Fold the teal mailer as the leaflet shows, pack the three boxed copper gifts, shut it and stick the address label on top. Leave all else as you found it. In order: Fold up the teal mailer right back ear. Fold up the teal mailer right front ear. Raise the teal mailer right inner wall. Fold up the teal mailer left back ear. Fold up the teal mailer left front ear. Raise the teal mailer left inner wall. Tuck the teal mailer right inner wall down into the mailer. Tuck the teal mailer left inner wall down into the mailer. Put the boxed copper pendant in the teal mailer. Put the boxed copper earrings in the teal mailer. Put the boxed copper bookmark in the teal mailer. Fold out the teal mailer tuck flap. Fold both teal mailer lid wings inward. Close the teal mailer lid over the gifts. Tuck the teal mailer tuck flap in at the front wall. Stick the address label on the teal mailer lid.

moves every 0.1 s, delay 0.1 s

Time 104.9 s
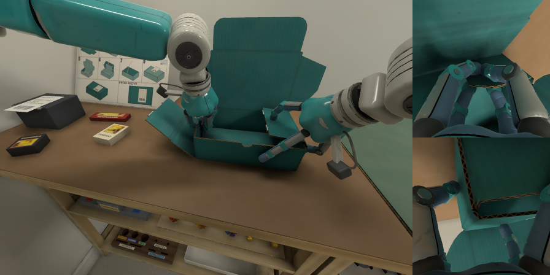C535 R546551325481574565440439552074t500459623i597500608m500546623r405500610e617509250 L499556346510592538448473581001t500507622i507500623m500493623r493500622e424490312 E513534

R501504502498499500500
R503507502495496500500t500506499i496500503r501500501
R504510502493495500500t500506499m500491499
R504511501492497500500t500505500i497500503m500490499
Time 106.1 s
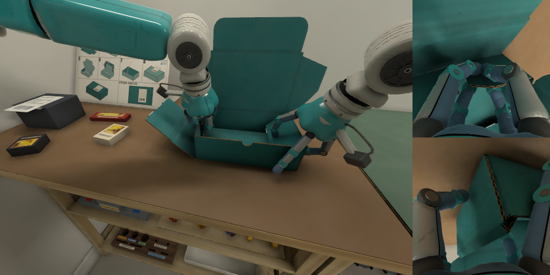C535 R549557323481592536421464550050t500472621i590500614m500535622r406500611e615499259 L499556346510592538448473581001t500507622i507500623m500493623r493500622e425490312 E513534

Ri502500498m500492499
R503501500499500500500t500502500m500491498
Rt500502500
Rm500491498
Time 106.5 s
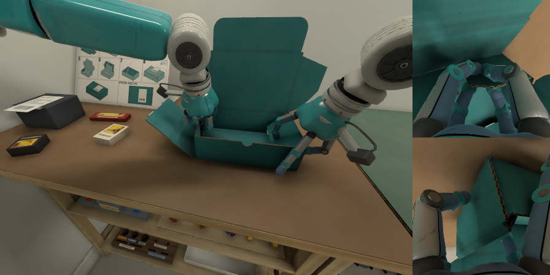C535 R549557323481592535421465550046t500475621i590500614m500534622r406500611e615498259 L499556346510592538448473581001t500507622i507500623m500493623r493500622e425490312 E513534

R500500501500500500500m500491499 L500500501500500500500
Rt500501500
R501499500t500502500m500493499
Rt500502500m500494499 L500501499
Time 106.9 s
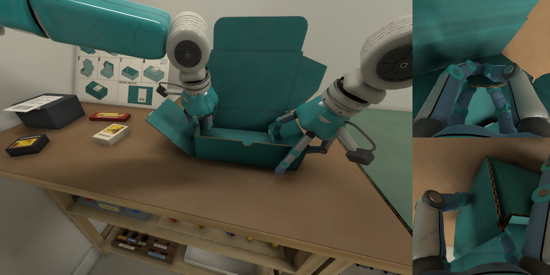C535 R549557323481592535421465549040t500476621i590500614m500529622r406500611e615498259 L499555346511592538448473581001t500507622i507500623m500493623r493500622e424490311 E513534

Rt500502500m500493499
Rt500502500
R501500499t500502500m500493498
R502500496498499498500t500502500m500492498
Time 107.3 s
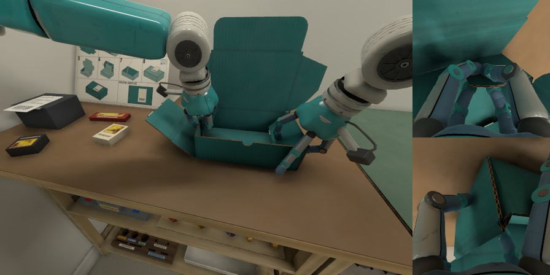C535 R549557323481592535421465550037t500478621i590500614m500528623r406500611e615498259 L499555346511592538448473581001t500507622i507500623m500493623r493500622e424490311 E513534

R503500494497498496500t500503499m500491497r501500501
R502498493497497494500t500504499i503500498m500489497
R501497492497496494500t500504499m500488497r502500501
R500496491498496494500t500504499i502500498m500488496
